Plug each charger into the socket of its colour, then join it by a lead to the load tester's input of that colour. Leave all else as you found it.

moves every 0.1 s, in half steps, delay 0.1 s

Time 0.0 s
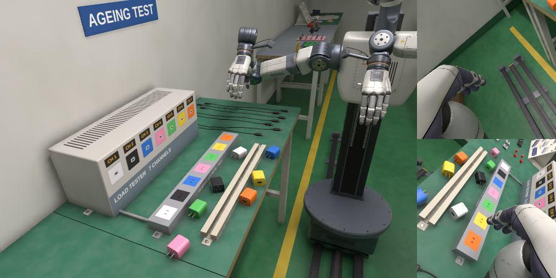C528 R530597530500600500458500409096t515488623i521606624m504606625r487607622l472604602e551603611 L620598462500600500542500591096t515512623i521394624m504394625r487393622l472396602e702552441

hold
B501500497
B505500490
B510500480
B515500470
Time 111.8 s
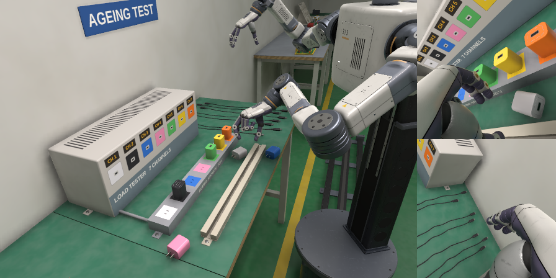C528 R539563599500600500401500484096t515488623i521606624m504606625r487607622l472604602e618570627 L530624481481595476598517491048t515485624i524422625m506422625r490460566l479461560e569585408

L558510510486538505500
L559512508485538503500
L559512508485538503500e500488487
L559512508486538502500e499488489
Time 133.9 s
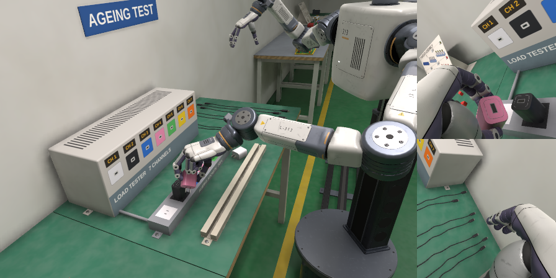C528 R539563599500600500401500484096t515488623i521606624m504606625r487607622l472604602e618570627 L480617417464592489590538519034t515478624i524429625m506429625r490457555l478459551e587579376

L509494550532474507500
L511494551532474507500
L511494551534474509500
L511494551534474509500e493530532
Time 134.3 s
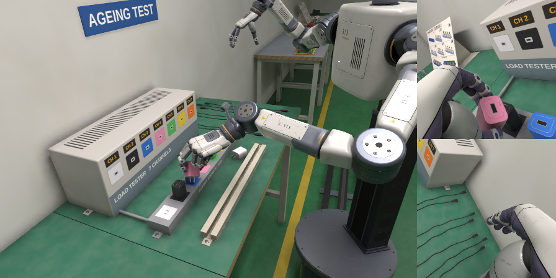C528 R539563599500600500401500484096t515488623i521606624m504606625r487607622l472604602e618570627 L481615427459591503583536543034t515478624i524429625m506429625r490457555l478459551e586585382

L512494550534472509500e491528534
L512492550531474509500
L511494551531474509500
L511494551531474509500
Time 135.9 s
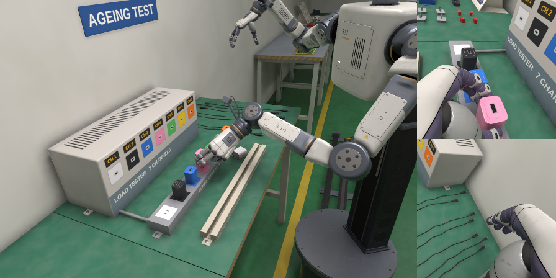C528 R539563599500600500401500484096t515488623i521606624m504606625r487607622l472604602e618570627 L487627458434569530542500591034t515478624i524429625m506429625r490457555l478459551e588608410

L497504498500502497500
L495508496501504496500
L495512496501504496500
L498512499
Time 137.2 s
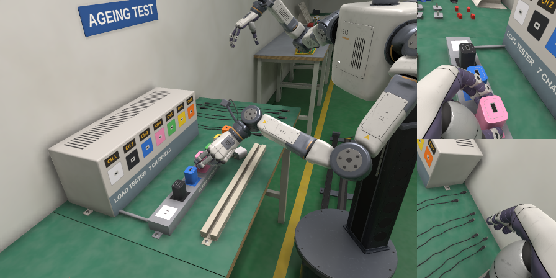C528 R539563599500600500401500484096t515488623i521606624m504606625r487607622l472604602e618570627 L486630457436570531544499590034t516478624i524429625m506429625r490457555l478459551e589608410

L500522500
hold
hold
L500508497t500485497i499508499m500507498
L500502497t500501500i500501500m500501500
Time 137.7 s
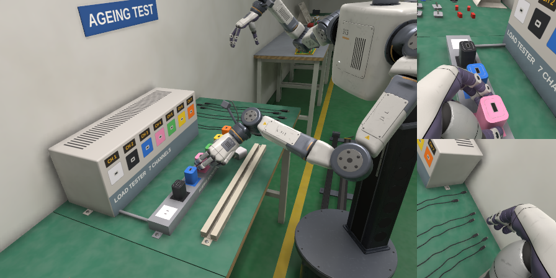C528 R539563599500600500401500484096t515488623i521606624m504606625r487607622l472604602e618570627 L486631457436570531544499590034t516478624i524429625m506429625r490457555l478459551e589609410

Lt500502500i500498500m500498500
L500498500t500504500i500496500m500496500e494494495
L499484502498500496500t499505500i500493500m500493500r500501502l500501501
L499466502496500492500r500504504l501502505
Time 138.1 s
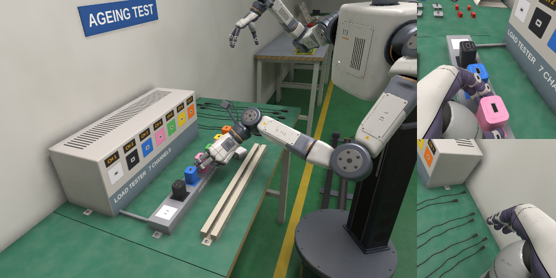C528 R539563599500600500401500484096t515488623i521606624m504606625r487607622l472604602e618570627 L486631457437571531544499590039t516481624i524427625m506427625r490457555l478459551e589609410

L496458502491500483500t499502500i500497500m500497500r500501505l500501504
L496464502487500475500r500501503l500501503
L496470502485500473500r500500506l500501505
L496474502485500473500l501501504
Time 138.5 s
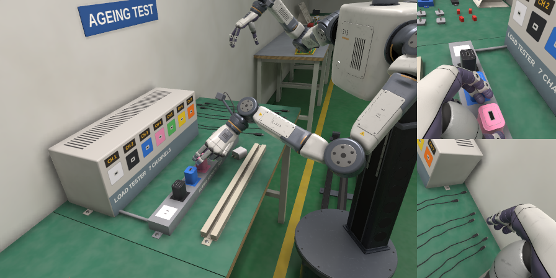C528 R539563599500600500401500484096t515488623i521606624m504606625r487607622l472604602e618570627 L486625457444578527543500590048t515485624i524422625m507422625r490459560l478460555e584605411

L497480500489500476500l501500504
L497482500492500481500r500500502
hold
L499496502498500496500
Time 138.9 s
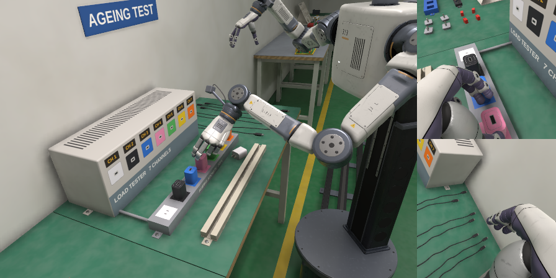C528 R539563599500600500401500484096t515488623i521606624m504606625r487607622l472604602e618570627 L486621457458588521543500590048t515485624i524422625m507422625r490460565l479461559e577600415

hold
hold
L500500500
L500500500498500499500t500488500i500512500m500512500
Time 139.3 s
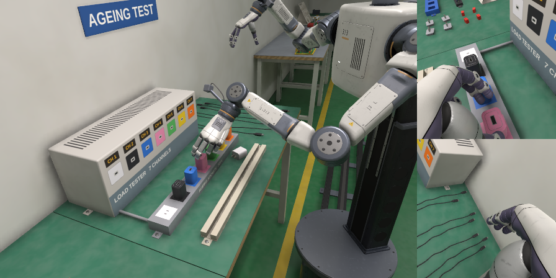C528 R539563599500600500401500484096t515488623i521606624m504606625r487607622l472604602e618570627 L486621457459589520543500590048t515485624i524422625m507422625r490460566l479461560e576599416

L499500502496500492500
L498500503493500487500t500489500i500512500m500512500
L498498503490500480500t500490500i500511500m500511500
L496500502489500476500t500491500i500505500m500505500
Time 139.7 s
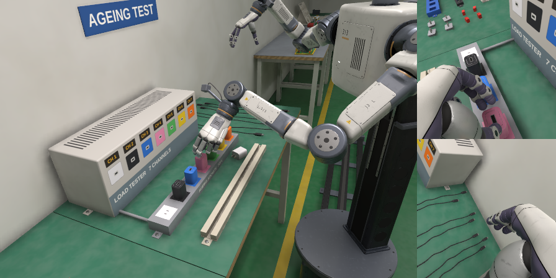C528 R539563599500600500401500484096t515488623i521606624m504606625r487607622l472604602e618570627 L486621457465592517543500590024t515473624i524434625m507434625r490460566l479461560e575598417

L496500505487500475500t500495500i500506500m500505500
L495500503487500475500t500497500m500503500e468464531
L496500505485500473500t500498499i499503499m500503499
L495500503487500475500t501485495i498509497m499508497r500500498l500500498
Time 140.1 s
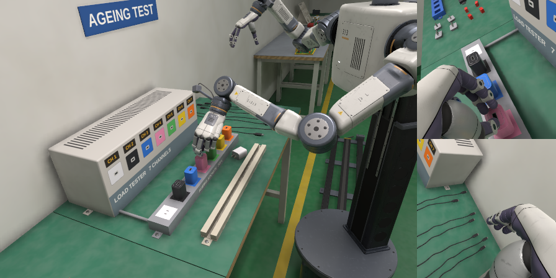C528 R539563599500600500401500484096t515488623i521606624m504606625r487607622l472604602e618570627 L486621458481598509543500590010t515466624i524441626m507441625r490460566l479461560e569592423

L496502505489500476500t500496499i499503499m500503499r500501500l500500499
L496502505490500480500t501488496i499506498m499506498r500500498l500500498
L498502503492500484500t499508503i501496502m500496502r500500501l500500501e481472521
L499506502494500488500t499506503
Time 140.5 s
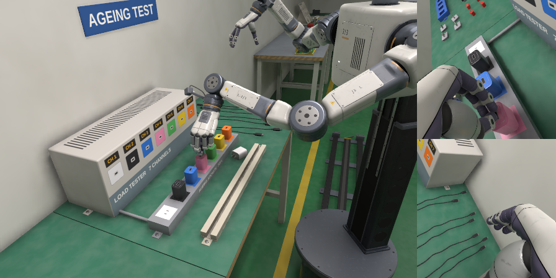C528 R539563599500600500401500484096t515488623i521606624m504606625r487607622l472604602e618570627 L486622458497600502543500590000t516457621i523446624m506447623r490460564l478461558e564586429

L498512499r500500502e492486501
L500520500t500503501e498494496
L500522497i500499500e499498492
L501526498e501500496
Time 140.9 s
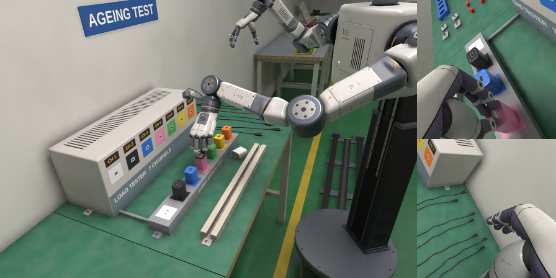C528 R539563599500600500401500484096t515488623i521606624m504606625r487607622l472604602e618570627 L486623459500600500543500590007t515465625i524442626m506442625r490460566l478461559e563583431

L501534498e502504497
L500540497e504506498
L501548496
L500544497t501500500i501498500
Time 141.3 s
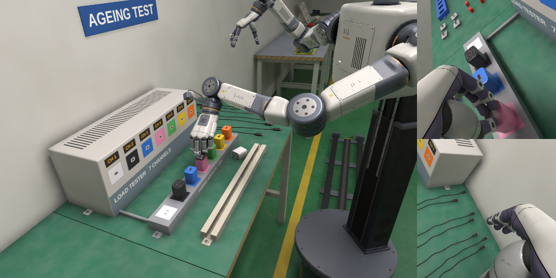C528 R540563599500600500401500484096t515488623i521606624m504606625r487607622l472604602e618570627 L486625459499600500543500590007t514464624i523442625m506442625r490460566l478461559e562582430

Lm501499500
hold
L498544496t502501501
Lt502497500i500501500m500501500r500500499
L499540494t502495499i499502500m499502500l501500499
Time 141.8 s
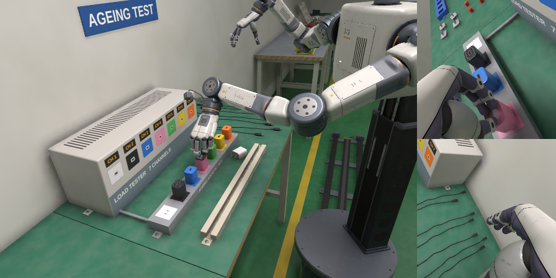C528 R540563599499600500401499484096t515488623i521606624m504606625r487607622l472604602e618570627 L486625459499600500544500590007t514464624i524441625m507442625r490460566l478461559e562582430

L499516494t502502500i500496500m500495500
L502490497500500497500t501517501i501484501m500483501l501500500
L519468512502506501500t501526501i501477501m500475501r500500501l500500501
L542456530504512508500t500525500i500477500m500479500
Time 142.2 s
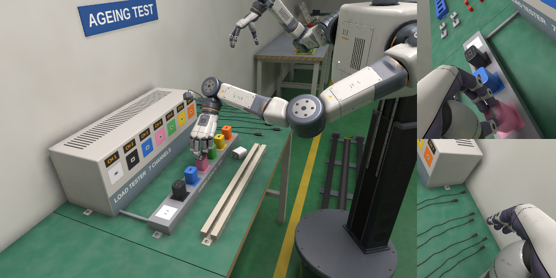C528 R539564599500600500401500484096t515488623i521606624m504606625r487607622l472604602e618570627 L486624459500600501544499590023t515471624i524433626m507433625r490460565l479461559e562582429

L573474552509522512500t500515500i499487500e522530462
L589502567510528513500
L594520574512532514500i500499500
L596524575513532515500
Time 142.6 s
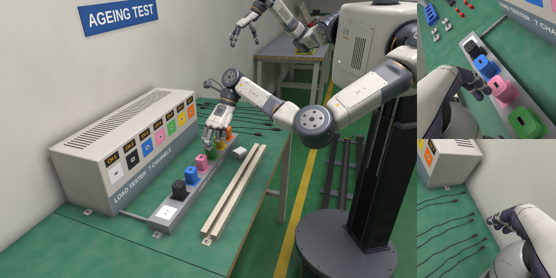C528 R539563599500600500401500484096t515488623i521606624m504606625r487607622l472604602e618570627 L500620470492599506557499582060t515491625i524415626m506416625r490460566l479461560e566587423

L596524572513530515500e539548480
L591524569512528514500
L569532551510522510500
L543540533506514505500
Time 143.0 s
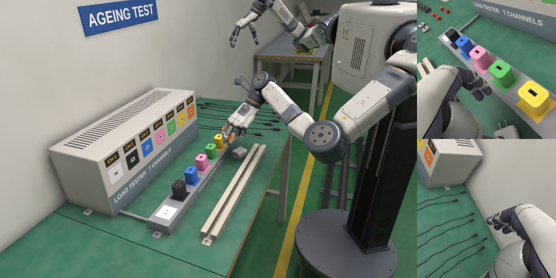C528 R539563599500600500401500484096t515488623i521606624m504606625r487607622l472604602e618570627 L518625484484597517572500569060t515491625i524416626m506416625r490460566l479461560e574597419

L517532514503506502500
L505516507
hold
L500500500
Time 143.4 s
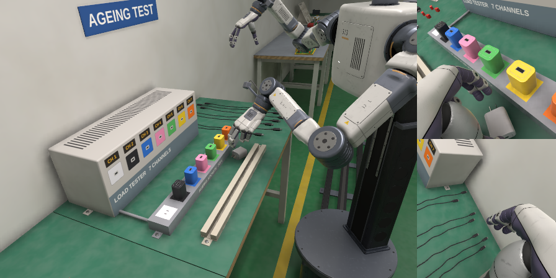C528 R539563599500600500401500484096t515488623i521606624m504606625r487607622l472604602e618570627 L521630487483597519575500566060t515491625i524416626m506416625r490460566l479461560e578601418

hold
L500510497
L501526498500502500500
L501540498
L501542498e509508495
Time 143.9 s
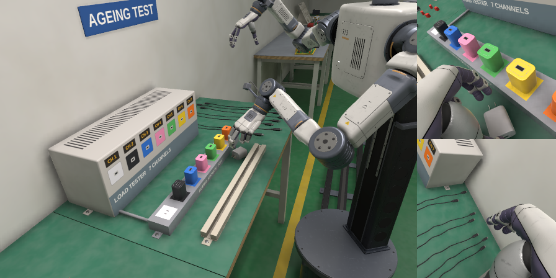C528 R539563599500600500401500484096t515488623i521606624m504606625r487607622l472604602e618570627 L521632487483597520575500566060t515491625i524416626m506416625r490460566l479461560e578602418

L500536500
L500528500
L500518500
L500508500
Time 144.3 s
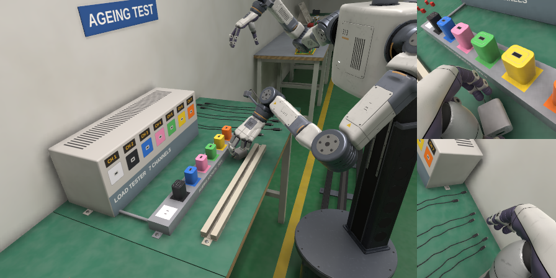C528 R539563599500600500401500484096t515488623i521606624m504606625r487607622l472604602e618570627 L521639487483597520576500565060t515491625i524416626m506416625r490460566l479461560e580604417

hold
hold
Lt500495500i500505500m500505501
hold
Li500505500m500505500
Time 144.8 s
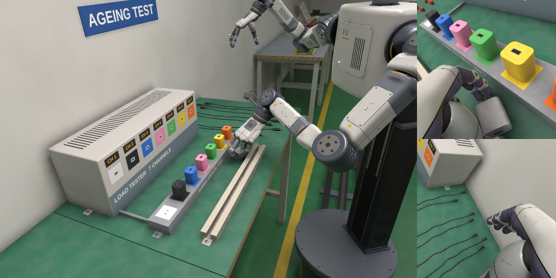C528 R539563599500600500401500484096t515488623i521606624m504606625r487607622l472604602e618570627 L521640486483597520576500565059t515490625i524416626m506417625r490460566l479461560e580604417

Lt500496500i500505500m500505500
Lt500496500i500505500m500506500
Lt500496500i500506500m500505500
Lt500496500i500506500m500500499
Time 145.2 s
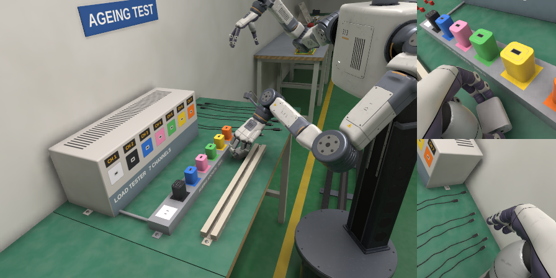C528 R539563599500600500401500484096t515488623i521606624m504606625r487607622l472604602e618570627 L521640487483597519576500565046t515485625i524423626m506423625r490460566l479461560e580604417

Lt500500499i500501500m500501500
Lt500493499i499503499m500504499r500500499l500500499
Lt501486498i499506499m500507499r500500497l500500497
Lt501481497i499508498m500509498l501500497
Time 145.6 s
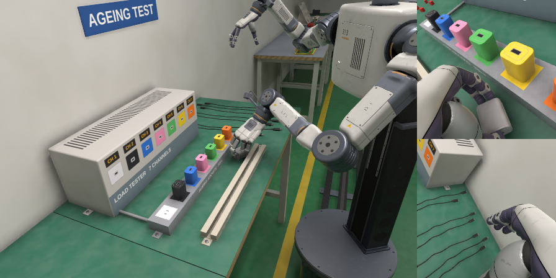C528 R539563599500600500401500484096t515488623i521606624m504606625r487607622l472604602e618570627 L522640487483597520576500565044t515484624i524426626m506425625r490460566l479461560e580604417

Lr500500497
Lt501482497i499509499m499509498r500500497l501499497
Li499509499r500500497
Lr500500497
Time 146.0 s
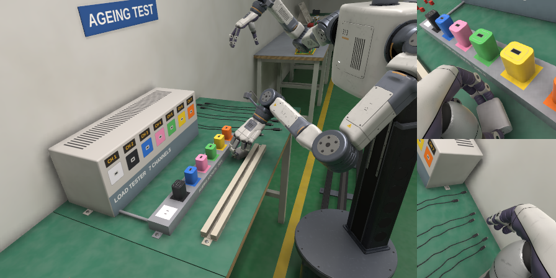C528 R539563599500600500401500484096t515488623i521606624m504606625r487607622l472604602e618570627 L522640487483597520576500565041t515482624i524426625m507426625r490460563l479461556e580604417

Li499509498r500500497l500500498
L500498500
L500482500r500499497l500500498
L500460497
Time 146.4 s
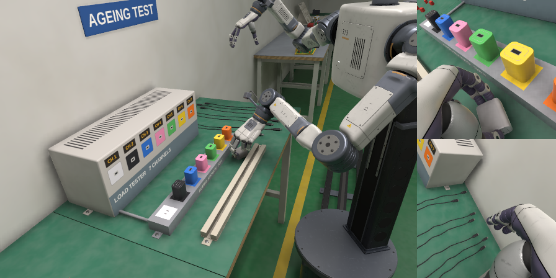C528 R539563599500600500401500484096t515488623i521606624m504606625r487607622l472604602e618570627 L522640487483597519576500565041t515483624i524427625m506426625r491460559l479460553e580604417

L493434489500498500500
L483422476500496500500r499499499l500499499e474470487
L464422452500492500500e474464475
L447432428500490500500e480462461
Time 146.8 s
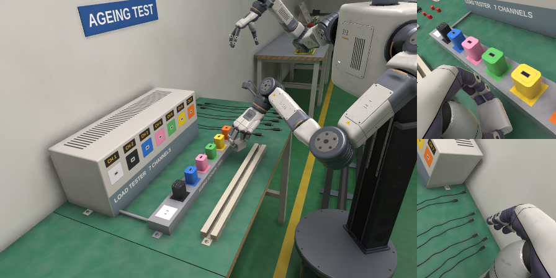C528 R539563599500600500401500484096t515488623i521606624m504606625r487607622l472604602e618570627 L519627484483597519575500567041t515483624i523427625m506426625r490459557l479459552e578601416

L437442412500486500500r500499499l500499499e486464456
L433450407500486500500e489464456
L433460407500486500500e492466458
L432468406500486500500e495468461
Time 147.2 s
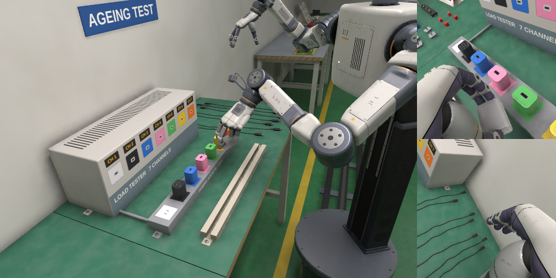C528 R539563599500600500401500484096t515488623i521606624m504606625r487607622l472604602e618570627 L509617469481597518569500572041t515483624i523427625m506426625r490458556l478458551e574593408

L430478405500486500500e497472465
L430486402500484500500e496474469
L426490399499484502500e497474472
L428492400499484502500e494472478
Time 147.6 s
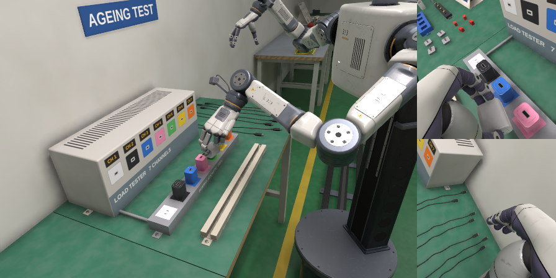C528 R539563599500600500401500484096t515488623i521606624m504606625r487607622l472604602e618570627 L493612448480597516561499579041t515483624i523427625m506426625r490458556l478458551e573588401

L428494400499486502500
L430498402499486502500
L430510402499484502500
L430522402500484500500
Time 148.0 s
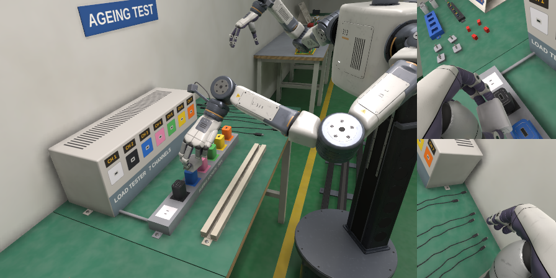C528 R539563599500600500401500484096t515488623i521606624m504606625r487607622l472604602e618570627 L479611428478597514553500585041t515483624i523427625m506426625r490458556l478458551e572582398

L430534405500486500500
L433542410499486502500
L447552428499488502500
L461556446499492502500
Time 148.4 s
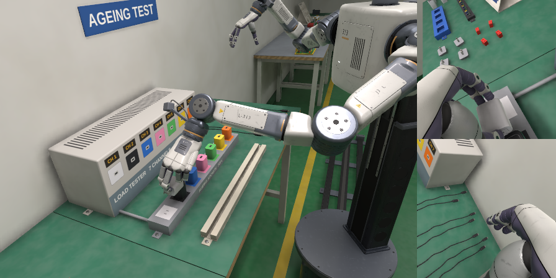C528 R539563599500600500401500484096t515488623i521606624m504606625r487607622l472604602e618570627 L466618410477597512544500590041t515483624i523427625m506426625r490458556l478458551e569579401

L478556473499496502500
L492552491
L499540502
L500528503
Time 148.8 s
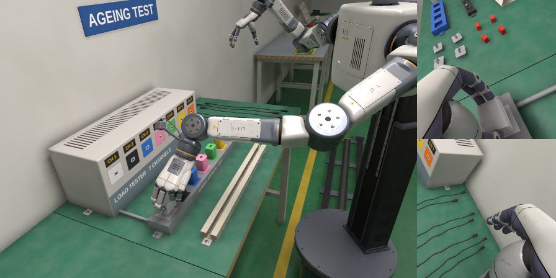C528 R539563599500600500401500484096t515488623i521606624m504606625r487607622l472604602e618570627 L462629404477597511542500591041t515483624i523427625m506426625r490458556l478458551e566579406

L499512502
L500506500
hold
hold
hold
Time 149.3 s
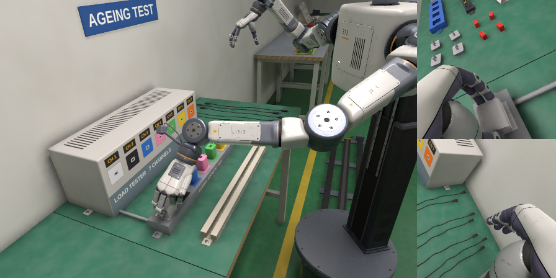C528 R539563599500600500401500484096t515488623i521606624m504606625r487607622l472604602e618570627 L462631405476597510542500591042t515483625i524426626m506426625r490457556l478458551e566580407

Lt501486498i500506499m500507498r500499500
Lt500495500i500502500m500502500
Lt500501500i500499500m500499500r500501500
Lt500503500i500497500m500497500r500501500
Lt500505500i500495500m500495500
Lt500509500i500489500m500489500r500501504l500502504
Lt500506500i500492500m500488500l500501503
Lt500503500m500489500r500501507l501502506
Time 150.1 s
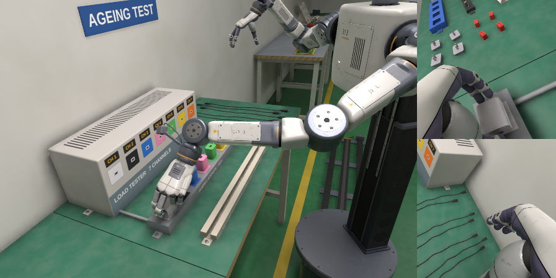C528 R539563599500600500401500484096t515488623i521606624m504606625r487607622l472604602e618570627 L462631405476597510542500591056t515490625i524418626m506419625r490459558l478459552e566580407

hold
Lm500501500r500500504l500500503
Lt500499500m500504500r500500502l500500502
Lr500500502l500500502
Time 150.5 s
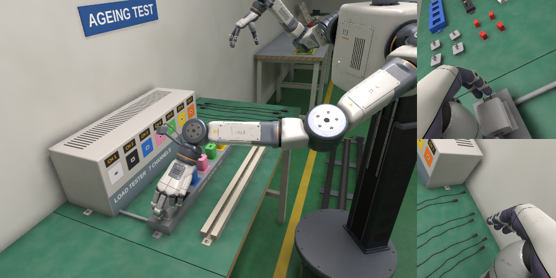C528 R539563599500600500401500484096t515488623i521606624m504606625r487607622l472604602e618570627 L462631405476597510542500591062t515491625i524416626m506412625r490460564l478460557e566580407

Lr500500502
Lm500501500
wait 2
L500474500t500499500i500501500m500501500e499486489
L500448500498502499500t501493500i500504500m500504500r500500499l500500499e496478482
